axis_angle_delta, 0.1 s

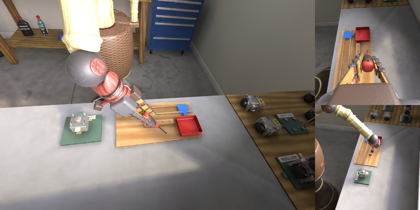R 663 235 153, -3 58 -82, 100 6 0, 31. Camera 952 172 601, -61 17 -77, 12 98 13

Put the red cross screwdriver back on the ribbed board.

position: -0.1 -0.1 -0.6; rotation: -0.94 0.08 0.33 0.5; gripper: 2.7
